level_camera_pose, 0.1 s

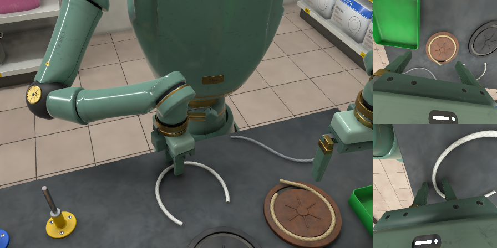R -30 636 532, 0 100 1, 48 1 -88, 35. L 284 480 391, 0 100 0, -98 0 -18, 110. Camera 650, 0 69 72, 100 0 0
R493659383500600501548501412035 L571620348500600500402500482110

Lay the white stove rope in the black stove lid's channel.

R493659383500600500548500412003
